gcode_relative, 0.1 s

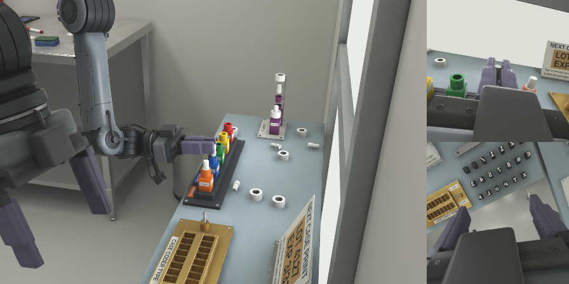R 379 -274 271, 34 0 -94, 0 -100 0, 94. L 261 256 101, 96 27 11, 27 -96 0, 11. Base. Camera 713 -544 586, -43 78 -46, 87 49 1

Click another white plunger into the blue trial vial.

T2 G91 G1 X-0.5 Y0.0 Z-1.2 A0.0 B0.0 C0.0 S0.0
